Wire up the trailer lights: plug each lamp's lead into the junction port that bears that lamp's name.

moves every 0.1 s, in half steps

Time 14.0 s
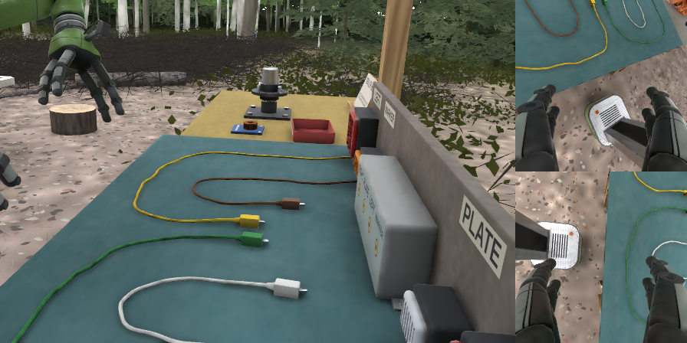C519 R419549368511593535599488500126t518426647i518574647m482574647r482426647e339510357 L421549481528578444450462422126t518574647i518426647m482426647r482574647e355507456

hold
R498500501 L498500501 B501503500
B503511500
B507522500
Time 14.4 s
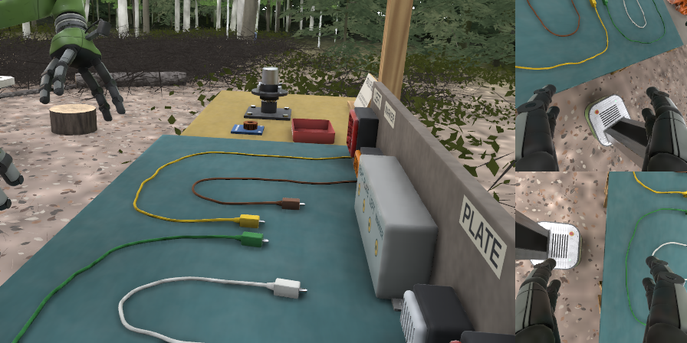C519 R420549369511593536599488500126t518426647i518574647m482574647r482426647e340510359 L421548482528578445450463422126t518574647i518426647m482426647r482574647e356507458

R502498506 L502502506 B511533499
B513542499
B515550499
B517555499
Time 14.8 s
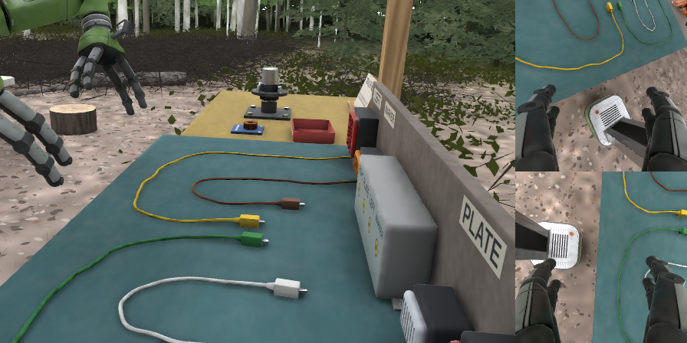C519 R428549389511593535599488500126t518426647i518574647m482574647r482426647e346510375 L429549502528578444450462422126t518574647i518426647m482426647r482574647e363507475

B519558499
B519558499
B518557499
B516554499
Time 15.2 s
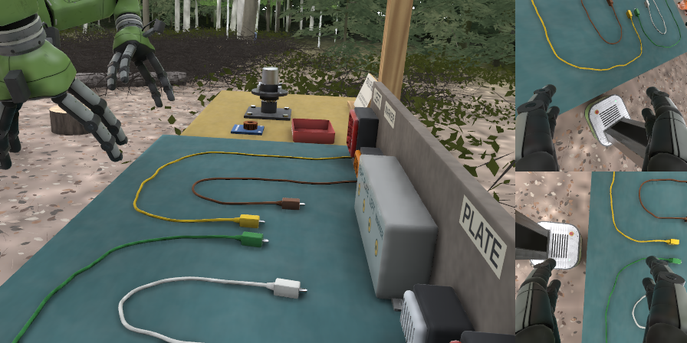C519 R438549413511593535599489500126t518426647i518574647m482574647r482426647e356510400 L440549527528578444450462422126t518574647i518426647m482426647r482574647e373507499

B515549499
B513541500
B510533500
B507523500
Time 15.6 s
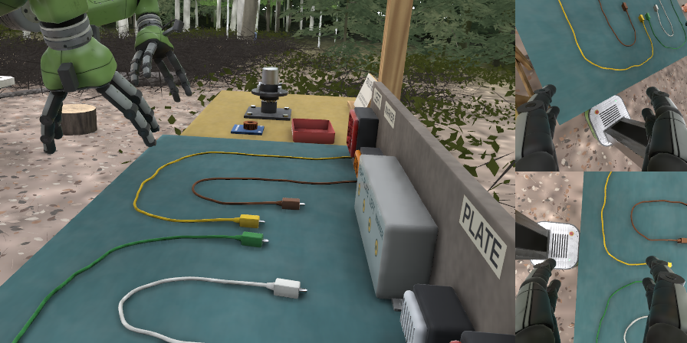C519 R445549429511593535599489500126t518426647i518574647m482574647r482426647e364510418 L446549542528578444450462422126t518574647i518426647m482426647r482574647e380507517

B504511499
hold
hold
hold
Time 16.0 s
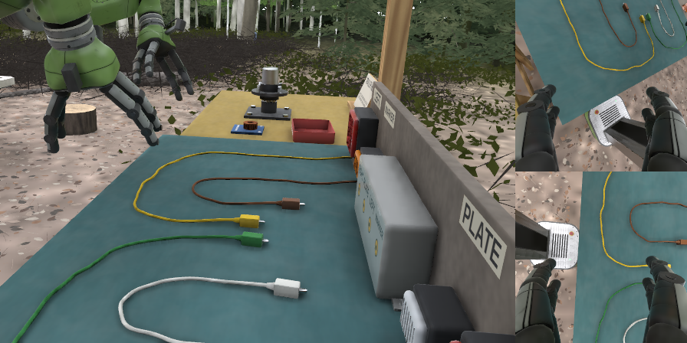C519 R445549430511593535599488499126t518426647i518574647m482574647r482426647e365510420 L447549543528578444450462422126t518574647i518426647m482426647r482574647e381507519

hold
hold
hold
hold
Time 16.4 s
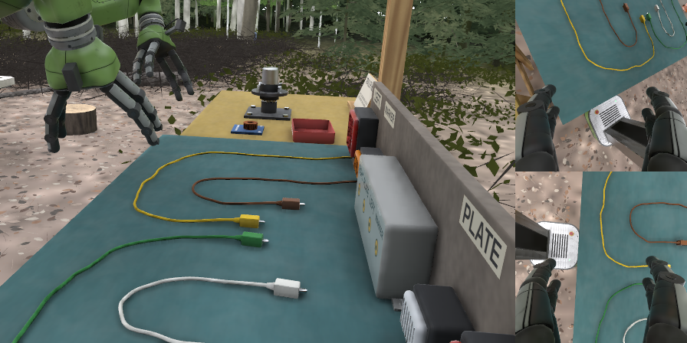C519 R445549431511593535599489499126t518426647i518574647m482574647r482426647e365510420 L447549544528578444450462422126t518574647i518426647m482426647r482574647e382507519

hold
hold
R505500497503510497500t500503500i500497500m500497500r500503500
R512502499507520496500t500509500i500491500m500491500r500509500
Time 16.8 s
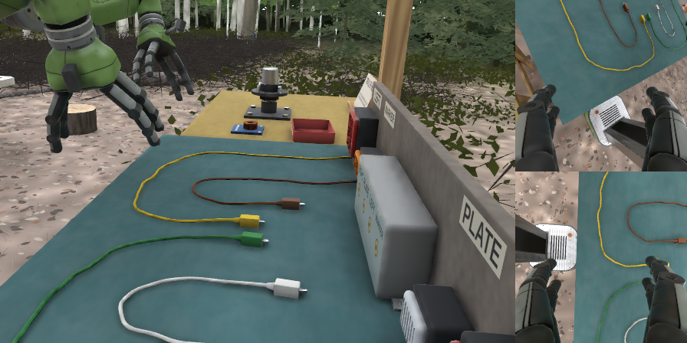C519 R446549430514592536599487494126t518428647i518572647m482572647r482428647e364510420 L447549544528578444450462422126t518574647i518426647m482426647r482574647e382507519

R517504502507524494500t500512500i500488500m500488500r500512500
R521504503507526494500t500510500i500489500m500489500r500511500
R525504502509530494500t500508500i500489500m500489500r500511500
R525506500509532494500t500506500i500489500m500489500r500511500
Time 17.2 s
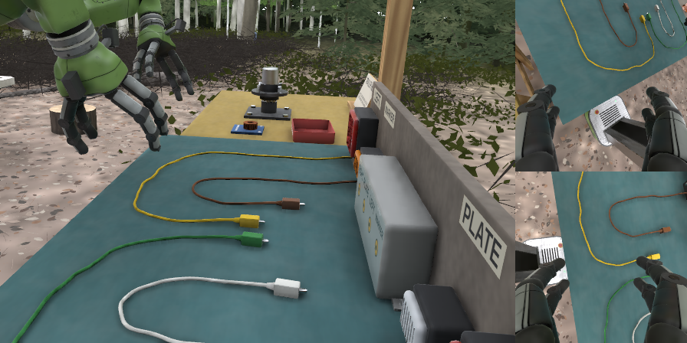C519 R452550431525589537595485473101t518441647i518558647m482558647r482442647e363512421 L447549544528578444450462422126t518574647i518426647m482426647r482574647e382507519

R527506499508530492500t500505500i500489500m500489500r500511500
R531506500510532491500t500506500i500489500m500489500r500511500
R533508499510534491500t500507500i500489500m500489500r500511500
R533508501510534491500t500508500i500489500m500489500r500511500
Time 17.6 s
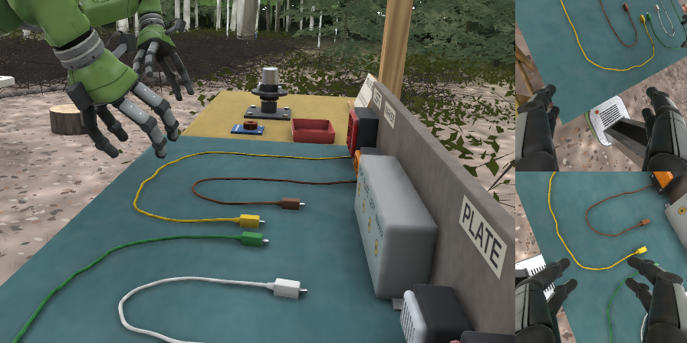C519 R459552431539585536585482450080t518449647i518545647m482545647r482455647e361514421 L447549544528578444450462422126t518574647i518426647m482426647r482574647e382507519

R533510501510534491500t500508500i500489500m500489500r500511500
R531510500510534491500t500509500i500488500m500488500r500512500
R531510500510536491500t500509500i500488500m500488500r500512500
R533510499510536491500t500509500i500495500m500495500r500505500
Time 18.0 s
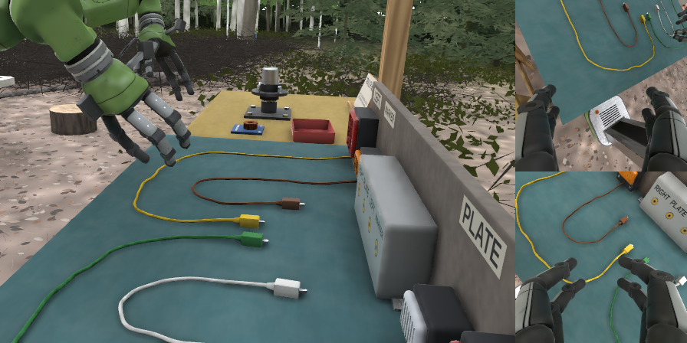C519 R467554431552580530568483428056t518459647i518532647m482532647r482468647e359516421 L447549544528578444450462422126t518574647i518426647m482426647r482574647e382507519

R531510500510536491500t500510500i500495500m500495500r500505500
R531510500510536491500t500512500
R531512500510536491500t500510498i500482495m500482495r500518495
R531514498511536493500t500502499i500498499m500498499r500502499
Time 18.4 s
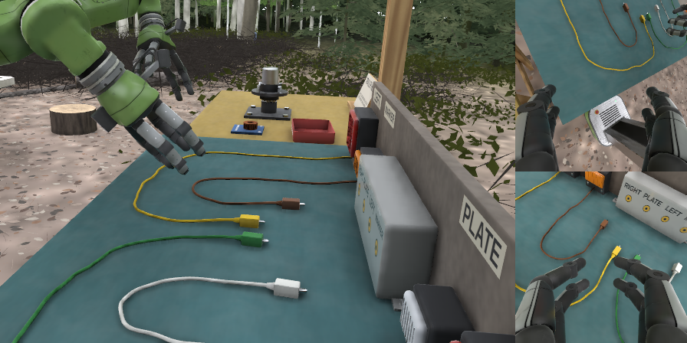C519 R475557431564574520545486412034t518472646i518522645m482522645r482478645e358518420 L447549544528578444450462422126t518574647i518426647m482426647r482574647e382507519

R529514499511534493500t500506499i500494499m500494499r500506499
R529516499510534491500t500500501i500508502m500508502r500492502
R528516497508534492500i500505501m500505501r500495501
R526514497508532492500
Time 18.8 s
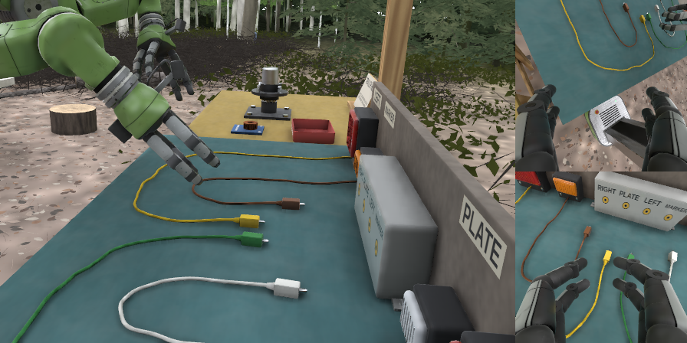C519 R482560430571570509521491403038t518473647i518526646m482526646r482474646e360519418 L447549544528578444450462422126t518574647i518426647m482426647r482574647e382507519

R522516498509530494500
R520514497509530494500
R515514496509528494500
R514512496508526492500
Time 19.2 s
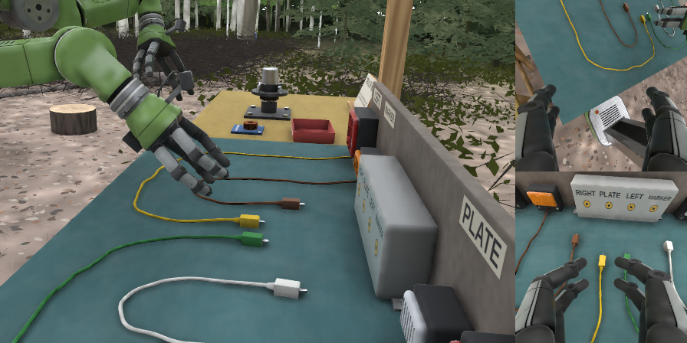C519 R486563429575566497499497400039t518472647i518528646m482528646r482472646e363521418 L447549544528578444450462422126t518574647i518426647m482426647r482574647e382507519

R512512497507524494500
R510510497505520497500
R508508498503512497500
R506504498
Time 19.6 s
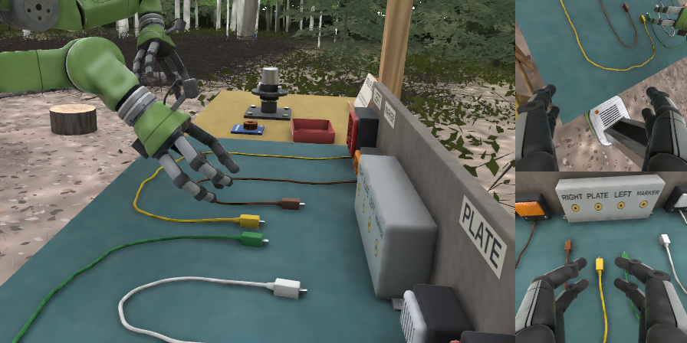C519 R489565429576564490487500401039t518472647i518528646m482528646r482472646e366522418 L447549544528578444450462422126t518574647i518426647m482426647r482574647e382507519

R501504498
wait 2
R498498501
R500500500t500503500i500498500m500498500r500502500
R508506500t500505500i500495500m500495500r500505500
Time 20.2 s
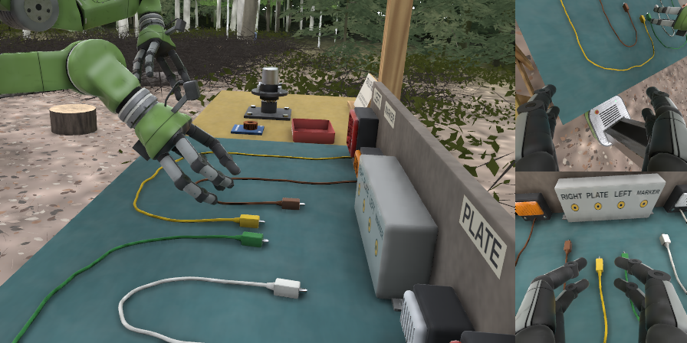C519 R489566429576564490487500401039t518472647i518528646m482528646r482472646e366522418 L447549544528578444450462422126t518574647i518426647m482426647r482574647e382507519

R517514502499498498500t500505500
R519520501t500505500i500495500m500495500r500504500
R519524501499500496500t500505500i500496500m500496500r500504500
R516526500t500505500i500496500m500496500r500504500
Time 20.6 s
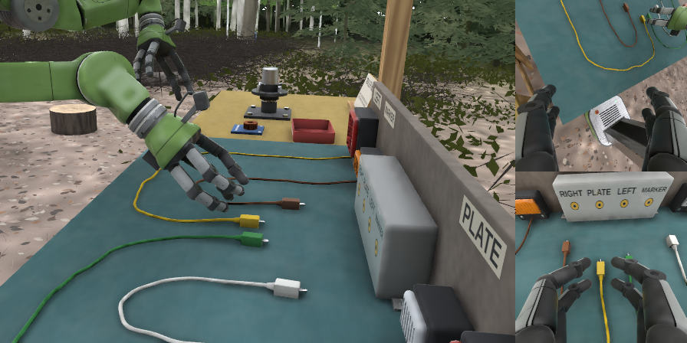C519 R493570429577563491488500401027t518479647i518522646m482522646r482478646e370523419 L447549544528578444450462422126t518574647i518426647m482426647r482574647e382507519

R513526501t500505500i500496500m500496500r500504500
R508526500t500505500i500496500m500496500r500504500
R506522498t500505500i500496500m500496500r500504500
R503516497t500505500i500496500m500496500r500504500
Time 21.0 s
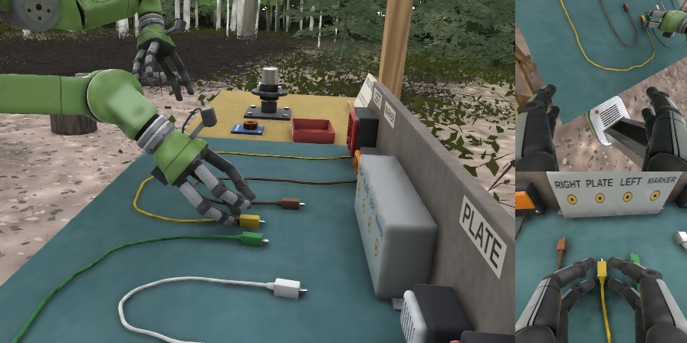C519 R496576429578562490488500401016t518485647i518517646m482517646r482482646e373525419 L447549544528578444450462422126t518574647i518426647m482426647r482574647e382507519

R501510498t500505500i500496500m500496500r500504500
Rt500505500i500496500m500496500r500504500
Rt500505500i500496500m500496500r500504500
Rt500505500i500496500m500495500r500505500
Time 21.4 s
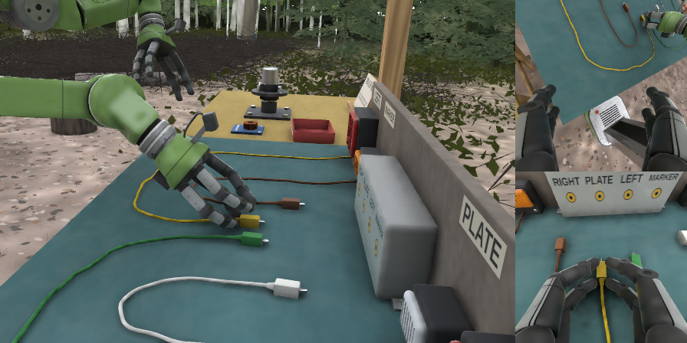C519 R496577429578562490488500401006t518491647i518513646m482514647r482486646e373525420 L447549544528578444450462422126t518574647i518426647m482426647r482574647e382507519

R498502501t500505500i500495500m500495500r500505500
Rt500503500i500495500m500495500r500505500
R498502499500498500500i500495500m500495500r500505500
Ri500495500m500499500r500502500
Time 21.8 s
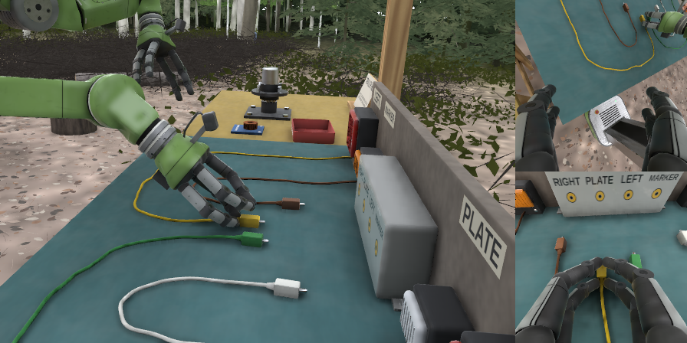C519 R496577429578562491488500401000t518495647i518509647m482511647r482490647e373525420 L447549544528578444450462422126t518574647i518426647m482426647r482574647e382507519

R498502501500500500500t500505498i500493497m500493497r500507497
Rt500519489i500475485m500474485r500526485
Rt500532478i500459468m500457468r500543468
Rt500539467i500451451m500448451r500551451
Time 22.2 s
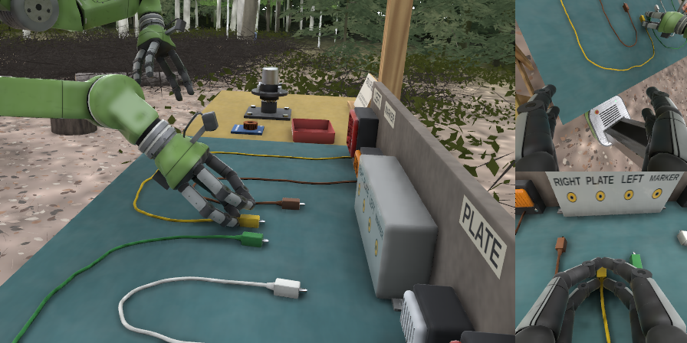C519 R496577429578562491488500401000t518498646i518506646m482510647r482491647e373525420 L447549544528578444450462422126t518574647i518426647m482426647r482574647e382507519

R498502499i500451452
R499500498i500451453
R501486498t500537469
R507468496
R518446491
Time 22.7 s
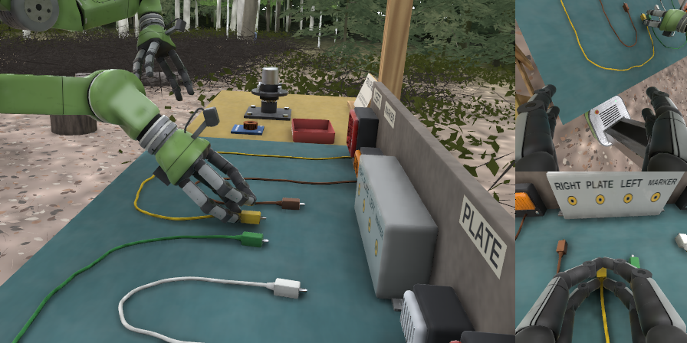C519 R497574429578562491488500401000t518498645i518507646m482510647r482491647e373524420 L447549544528578444450462422126t518574647i518426647m482426647r482574647e382507519

R528436482500498500500
R545444465
R558460447500498500500
R568476438
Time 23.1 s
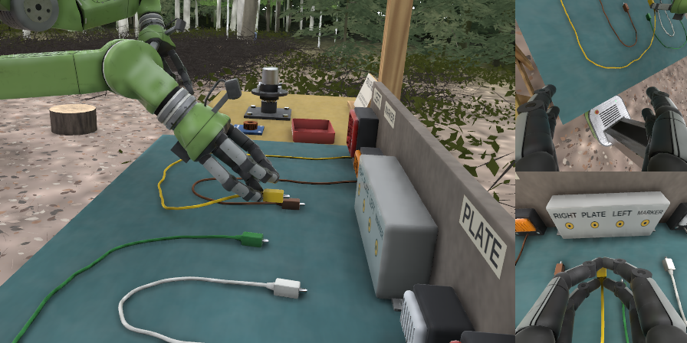C519 R507563422578562492490500401000t518498645i518507646m482510647r482491647e381522420 L447549544528578444450462422126t518574647i518426647m482426647r482574647e382507519

R570490436500498500500
R567502441
R564512452499498498500
R550520470
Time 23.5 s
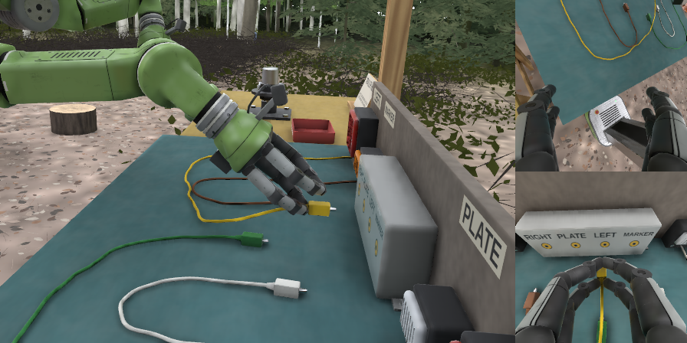C519 R520562411578562493491500400000t518498645i518507646m482510647r482491647e396520418 L448549544528578444450462422126t518574647i518426647m482426647r482574647e382507519

R534522487
R515514496500500500500
hold
R496500501
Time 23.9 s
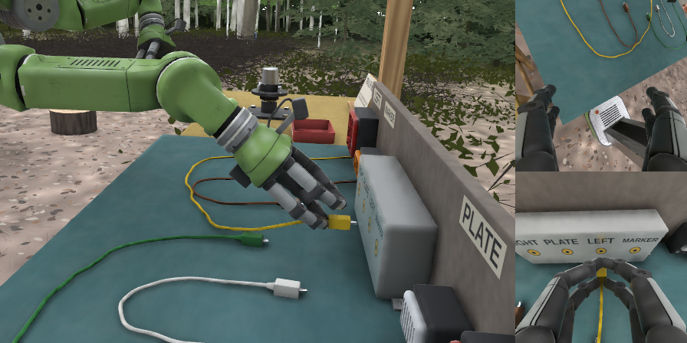C519 R527566408578562493492500400000t518498645i518507646m482510647r482491647e401519417 L448549544528578444450462422126t518574647i518426647m482426647r482574647e382507519

hold
hold
hold
R510500497
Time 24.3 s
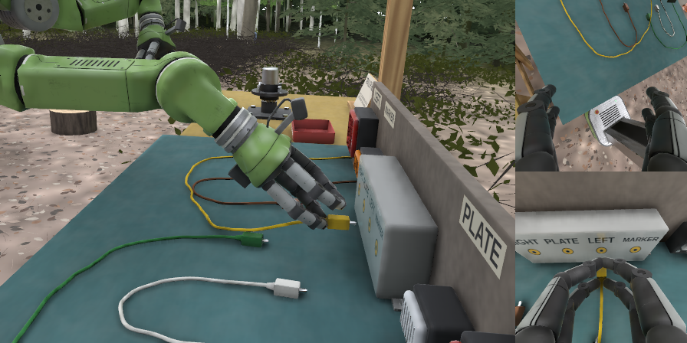C519 R527566408578562493492500400000t518498645i518507646m482510647r482491647e401519417 L447549544528578444450462422126t518574647i518426647m482426647r482574647e382507519

R518498497
R518496497
R514498498
R512498497
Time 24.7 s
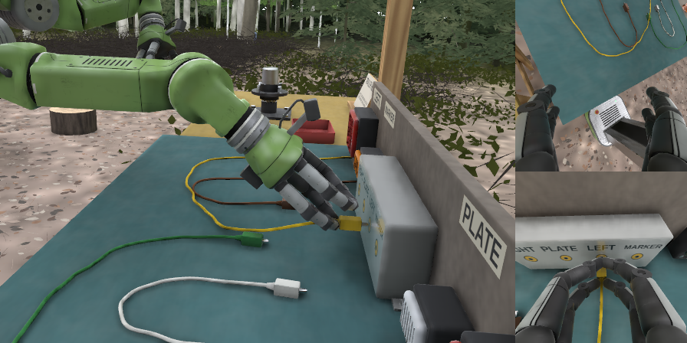C519 R531566407578562493492500400000t518498645i518507646m482510647r482491647e405518417 L448549544528578444450462422126t518574647i518426647m482426647r482574647e382507519

R512498497
R512496499
R516494498
R524494498
